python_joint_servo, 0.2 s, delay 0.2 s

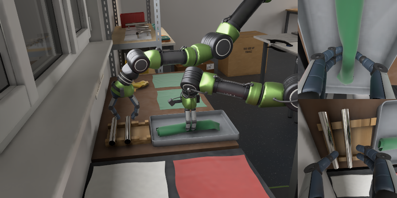R joints -17 39 55 -13 -56 -160, 740 -47 897, 0 0 -100, -100 0 0, 44, tips 0 -31 146, 12 29 147, -12 30 146. L joints -24 9 92 37 -83 114, 481 -32 833, 0 0 -100, -3 -100 0, 25, tips 0 25 146, 12 -18 147, -12 -18 147. Torso joints 656. Base. Camera 673 917 1370, -3 -92 -39, -100 6 -7
right.servo_j([-0.288, 0.688, 0.965, -0.224, -0.984, -2.792])
right.gripper.move(0.044)
right.move_thumb(0.000, -0.031, 0.146)
right.move_index(0.012, 0.029, 0.147)
right.move_middle(-0.012, 0.030, 0.146)
left.servo_j([-0.427, 0.153, 1.600, 0.638, -1.456, 1.992])
left.gripper.move(0.025)
left.move_thumb(0.000, 0.025, 0.146)
left.move_index(0.012, -0.018, 0.147)
left.move_middle(-0.012, -0.018, 0.147)
torso.move(0.656)
base.move(0.000, 0.000, 0.000)

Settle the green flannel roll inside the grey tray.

right.move_thumb(0.000, -0.031, 0.145)
right.move_index(0.012, 0.030, 0.147)
left.servo_j([-0.451, 0.186, 1.556, 0.636, -1.441, 1.995])
left.gripper.move(0.011)
left.move_thumb(0.000, 0.009, 0.141)
left.move_index(0.012, -0.006, 0.143)
left.move_middle(-0.012, -0.005, 0.143)
